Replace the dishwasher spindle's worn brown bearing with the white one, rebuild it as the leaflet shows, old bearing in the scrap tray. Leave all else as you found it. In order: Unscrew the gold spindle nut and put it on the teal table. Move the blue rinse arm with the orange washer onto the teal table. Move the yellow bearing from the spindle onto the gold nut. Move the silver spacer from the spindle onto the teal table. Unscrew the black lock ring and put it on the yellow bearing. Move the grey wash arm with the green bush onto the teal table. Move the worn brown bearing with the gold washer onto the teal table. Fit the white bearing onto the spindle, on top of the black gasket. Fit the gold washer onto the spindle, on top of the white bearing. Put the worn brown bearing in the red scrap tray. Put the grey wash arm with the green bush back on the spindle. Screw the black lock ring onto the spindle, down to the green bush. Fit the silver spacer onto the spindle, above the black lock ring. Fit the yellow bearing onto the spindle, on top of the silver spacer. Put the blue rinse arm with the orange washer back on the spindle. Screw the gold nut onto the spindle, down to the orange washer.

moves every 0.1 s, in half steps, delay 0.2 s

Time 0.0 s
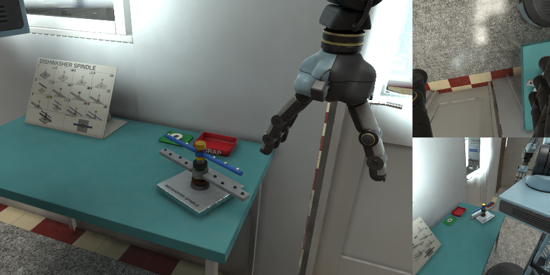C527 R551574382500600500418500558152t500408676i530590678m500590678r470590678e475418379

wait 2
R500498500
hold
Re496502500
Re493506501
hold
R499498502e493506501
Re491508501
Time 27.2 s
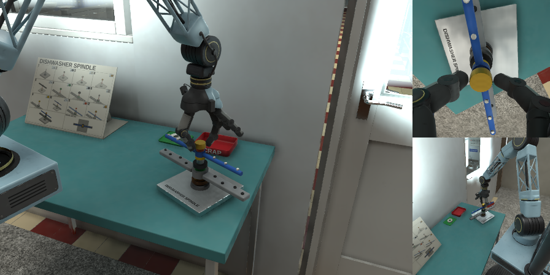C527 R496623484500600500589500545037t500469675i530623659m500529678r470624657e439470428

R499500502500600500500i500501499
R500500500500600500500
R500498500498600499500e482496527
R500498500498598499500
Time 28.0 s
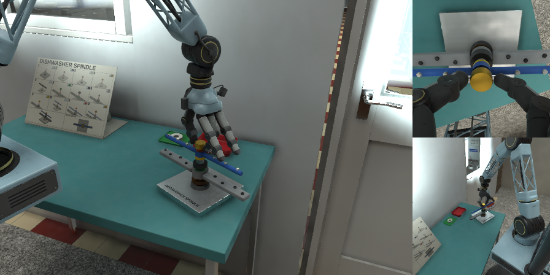C527 R496623484500600501558501419037t500469675i530623658m500529678r470625657e431468440

R500500500498600499500
R500500500500600500500e485500526
R500500500501598498500
R501500498498596499500
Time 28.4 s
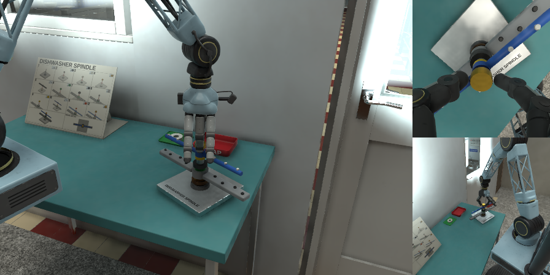C527 R496623484500600500490500400037t500469675i530623658m500529678r470625657e427468447

R500500500498568499500
R499500502500530500500
hold
hold
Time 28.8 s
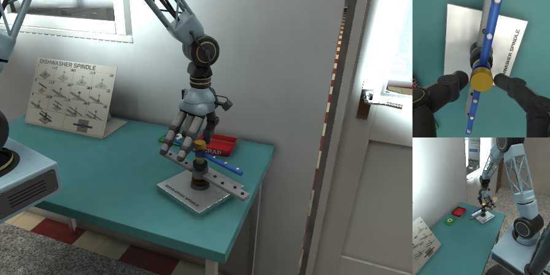C527 R496623485500600500438500421037t500469675i530623658m500529678r470625657e424469453

R500500500
Rt500502500m500498500
Rt500504500m500496500
hold
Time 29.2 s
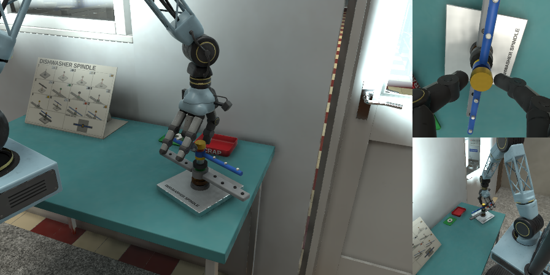C527 R496623484500600500438500421037t500469675i530623658m500529678r470625657e424469453

Rt500504500m500496500
Rt500501500i500501499m500496499
Rt500511496i500499501m500481493r500495504
R500500500500484500500t500521492i500495504m500467486r500493506
R500500500500448500500t500525490i500492507m500462482r500493506
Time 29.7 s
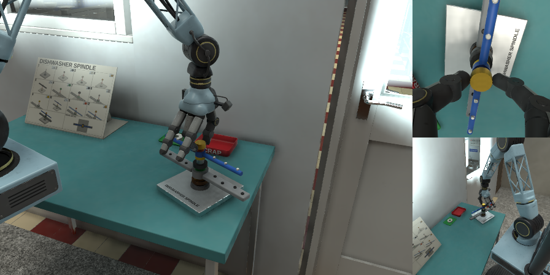C527 R496623484500600500438500421031t500472676i530623659m500526678r470625657e424469453

R500498500500416500500i500491507r500492506e517498470
R500498500500400500500t500525490i500492506m500463482r500492506
R500498500500398500500i500492506r500492506
R500498500500400500500i500492505r500492505
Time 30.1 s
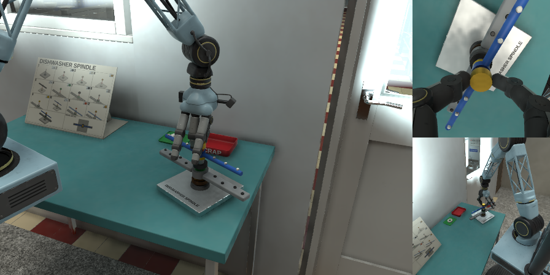C527 R496623484500600500475500403027t500474675i530615665m500524677r470616664e426468450

R500498500500400500500r500492505
R500498500502400501500i500498501r500492505e519500465
R500498500502400501500i500496502r500492505
R500498500500400500500i500495503
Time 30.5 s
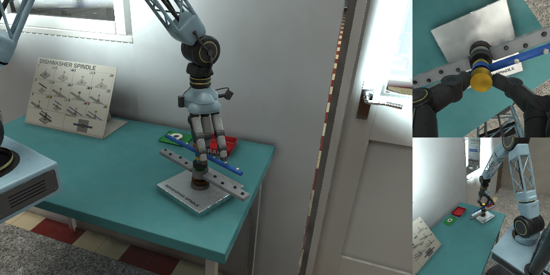C527 R496623484500600500544499410027t500474675i530606671m500524677r470606671e429468444

R500498500500400500500
R500498500500400500500e522504464
R500498500502400501500
R500498500502400501500
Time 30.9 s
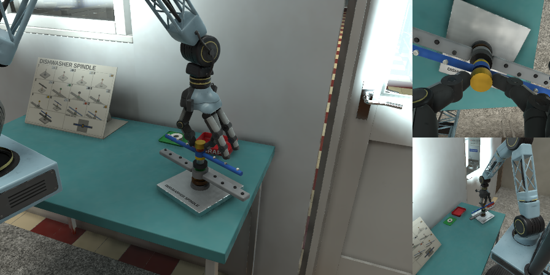C527 R496623484500600500592500461027t500474675i530601674m500524677r470600675e432468438

R500500500499400502500
R500500500499400502500
R500500500500398500500
R500498500502396501500e524510460
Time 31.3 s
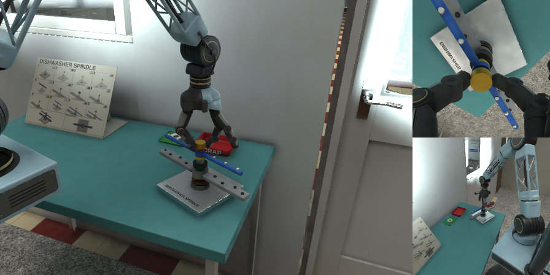C527 R496623484500600500595500531027t500474675i530601674m500524677r470599675e437469431

R499498502500396500500
R500500500499396502500
R500500500500394500500e529514458
R500500500499394502500
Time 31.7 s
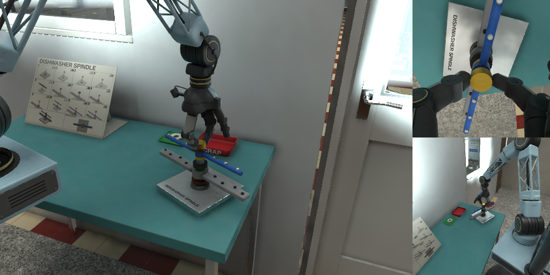C527 R496622484500600500550500587027t500474675i530601674m500524677r470599675e441471424

R500498500500396500500
R499500502500396500500
R499498502500396500500e530524454
R499500502499394502500
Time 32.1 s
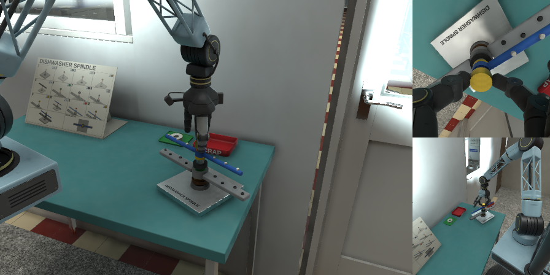C527 R496622484500600500478500597027t500474675i530601674m500523677r470599675e447474416

R500500500499394502500
R500500500500396500500
R499500502500396500500
R499498502500398500500e536534452
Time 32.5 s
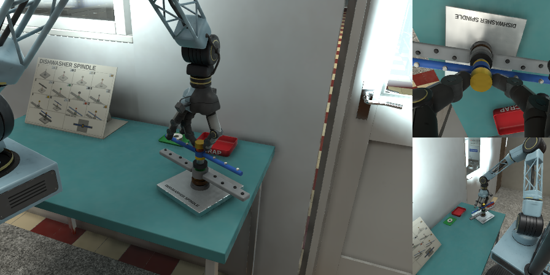C527 R496622484500600500417500556027t500474675i530601674m500524677r470599675e453479407

R499500502500408500500
R499500502502444501500
R499500502500478500500
hold
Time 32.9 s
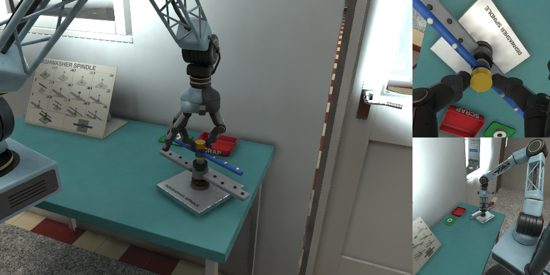C527 R496622484500600500400500492026t500474675i530601674m500524677r470599675e460486398

hold
Rt500517494m500473489
Rt500505499m500492498
R499500502500502500500t500499500m500500501
R500500500500510500500m500501500
R500500500500542500500t500499500
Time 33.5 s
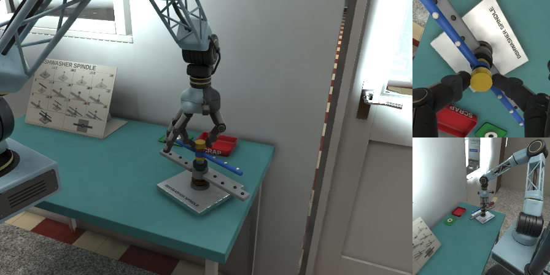C527 R496622484500600500401500488027t500474675i530601674m500524677r470599675e461487397

R500500500500576500500m500500499
R499500502500598500500t500498499m500501499
R500500500500604500500e466468544
R499498497500606500500
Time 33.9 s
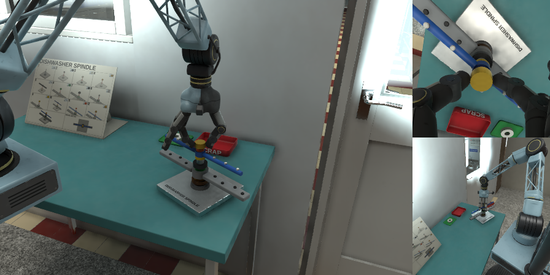C527 R496622484500600500401500515031t500472675i530601674m500526678r470599675e458484400

R499498497500606500500
R500498500500606500500i500502499r500502499e470474544
R500500500498604499500t500500501i500506497r500506497
R500500500500604500500i500513492m500501501r500514491
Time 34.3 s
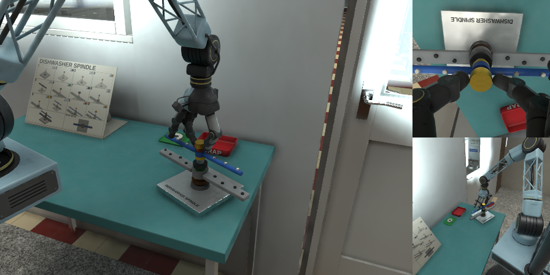C527 R496622484500600500438500578034t500470674i530601674m500527677r470599675e451477410

R497498501500604500500e473484538
R500498500500606500500t500499501i500511492m500501501r500513490
R501500498500604500500i500509493m500501500r500511491
R500500500500604500500i500509493m500501500r500509493
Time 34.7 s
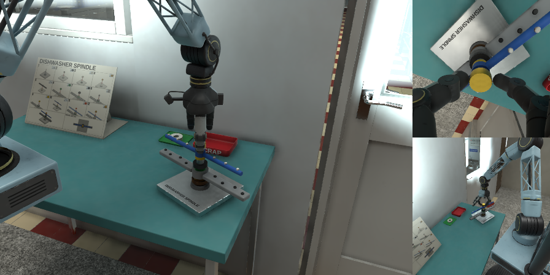C527 R496622484500600500507500600035t500470675i530611668m500528678r470610669e445473418

R500498500500604500500i500505496r500507495
R500500500498604499500i500505496r500505496e479492534
R500500500498602499500i500504496
R500500500500602500500
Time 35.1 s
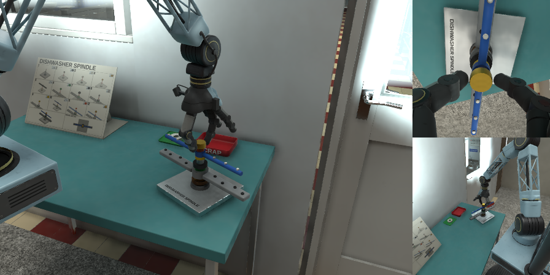C527 R496622484500600501573500568037t500469676i530620661m500529678r470622659e440470426

R500498500500600500500i500504496r500503497
R500500500500600500500i500503497
R500500500500600500500i500503497
R498500499500600500500i500503497e482496527
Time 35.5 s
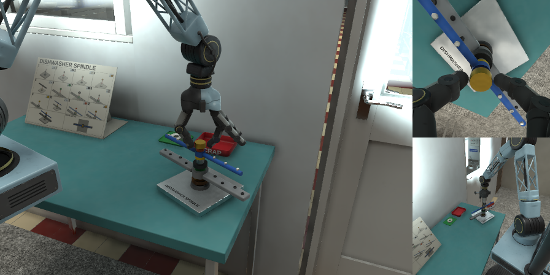C527 R496622484500600500600500502037t500469676i530620661m500529678r470621660e436469433

R498498499498598499500i500503497
R499500502498598499500i500503497r500504496
R499500502500600500500
R500500500500600500500i500503497
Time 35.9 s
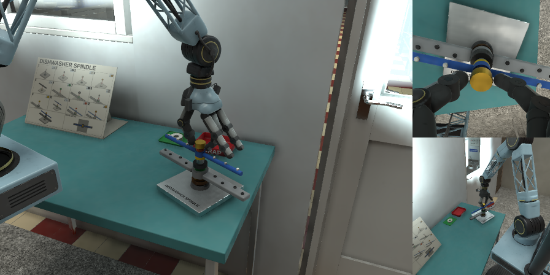C527 R496622484500600500577500437037t500469676i530619662m500529678r470622660e432468439

R501500498498600499500i500503497r500503497e485498526
R500500500498600499500
R500500500498600499500
R500500500500600500500
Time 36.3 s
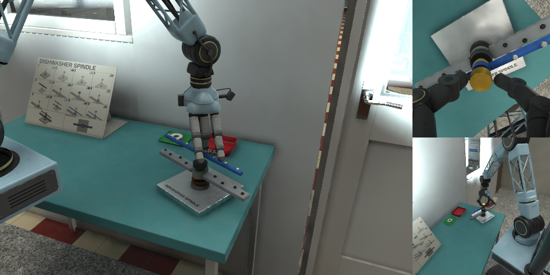C527 R496622484500600500517500401037t500469676i530617664m500529678r470621660e428468445

R499500502501596498500i500506495r500503497
R500500500500568500500
R500500500498530499500
Ri500505496r500503497
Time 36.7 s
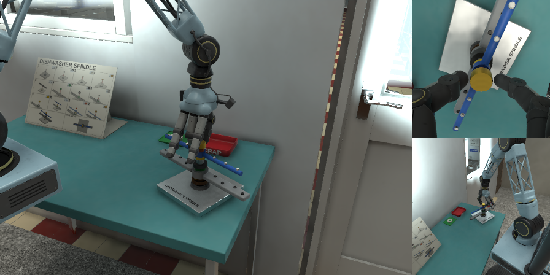C527 R496622484500600500449500414037t500469676i530616665m500529678r470621661e425468451

R500500500i500505496
Ri500505496r500503497
Ri500504496r500503497
Rt500501500i500503497m500499500r500506494
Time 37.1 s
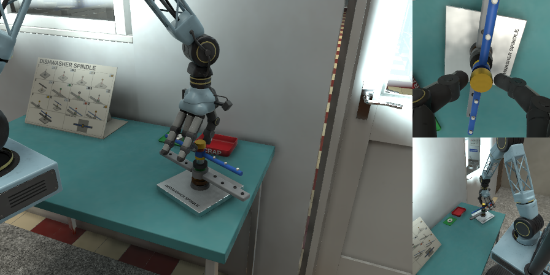C527 R496622484500600500438500422037t500469676i530620661m500529678r470619662e424469453

Rt500504500m500496500
Rt500505500
Rt500505500m500496500
Rt500501500m500499500
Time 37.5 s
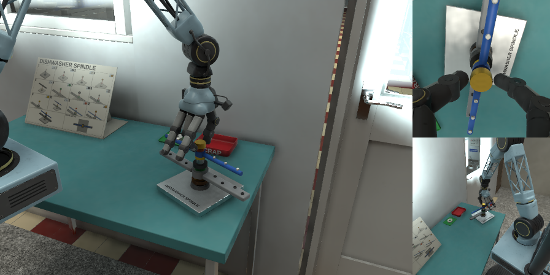C527 R496622484500600500438500421035t500470676i530624657m500528678r470618663e424468453

R500500500500498500500t500507497i500498502m500488496r500504496
R500500500500496500500t500517494i500493506m500473490r500501499
R500500500500468500500t500526489m500461481r500497502
R500498500500430500500i500492506r500495504e514498471
R500498500502406501500t500526490i500492506m500462482r500495504
